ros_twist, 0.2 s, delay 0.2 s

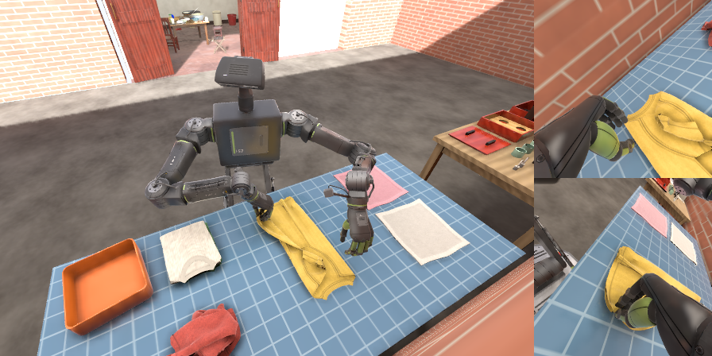R 348 6 816, 3 -17 -98, -16 97 -18, 0, tips 14 38 125, 20 52 126, 4 52 125, -13 47 122, -28 49 109. L 586 266 891, 0 -14 -99, -100 -4 1, 30, tips 15 -24 124, 21 -69 125, 4 -69 125, -12 -70 121, -28 -72 109. Base. Camera 984 -68 1607, -73 12 -68, 16 99 0

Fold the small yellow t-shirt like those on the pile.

right_twist: {linear: {x: -0.031, y: 0.013, z: 0.029}, angular: {x: -0.44, y: -0.18, z: 0.46}}
right_gripper: {position: 0.000}
right_thumb: {thumb_x: 0.000, thumb_y: 0.000, thumb_z: 0.000}
right_index: {index_x: 0.000, index_y: 0.000, index_z: 0.000}
right_middle: {middle_x: 0.000, middle_y: 0.000, middle_z: 0.000}
right_ring: {ring_x: 0.000, ring_y: 0.000, ring_z: 0.000}
right_little: {little_x: 0.000, little_y: 0.000, little_z: 0.000}
left_twist: {linear: {x: 0.000, y: 0.002, z: -0.001}, angular: {x: 0.00, y: 0.00, z: 0.00}}
left_gripper: {position: 0.030}
left_thumb: {thumb_x: 0.000, thumb_y: 0.000, thumb_z: 0.000}
left_index: {index_x: 0.000, index_y: 0.000, index_z: 0.000}
left_middle: {middle_x: 0.000, middle_y: 0.000, middle_z: 0.000}
left_ring: {ring_x: 0.000, ring_y: 0.000, ring_z: 0.000}
left_little: {little_x: 0.000, little_y: 0.000, little_z: 0.000}
cmd_vel: {linear: {x: 0.000, y: 0.000}, angular: {z: 0.00}}
